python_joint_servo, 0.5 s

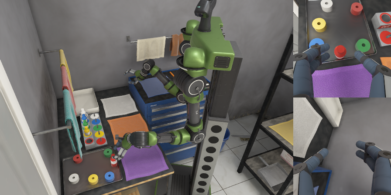R joints 16 -6 134 2 -100 -3, 538 -339 231, 91 -19 -37, 37 -8 93, 60, tips 0 -39 146, 12 38 147, -12 38 147. L joints 32 -19 128 49 -85 66, 454 325 112, 62 18 -77, 28 -96 0, 54, tips 0 36 146, 12 -35 147, -12 -35 147. Torso joints 713. Base. Camera 134 1126 1104, 14 -81 -58, -99 -17 0
right.servo_j([0.279, -0.103, 2.342, 0.036, -1.751, -0.050])
right.gripper.move(0.060)
right.move_thumb(0.000, -0.039, 0.146)
right.move_index(0.012, 0.038, 0.147)
right.move_middle(-0.012, 0.038, 0.147)
left.servo_j([0.552, -0.324, 2.227, 0.856, -1.475, 1.146])
left.gripper.move(0.054)
left.move_thumb(0.000, 0.036, 0.146)
left.move_index(0.012, -0.035, 0.147)
left.move_middle(-0.012, -0.035, 0.147)
torso.move(0.713)
base.move(0.000, 0.000, 0.000)

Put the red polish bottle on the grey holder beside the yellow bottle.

left.servo_j([0.554, -0.331, 2.170, 0.859, -1.434, 1.097])
left.move_thumb(0.000, 0.037, 0.146)
left.move_index(0.012, -0.034, 0.147)
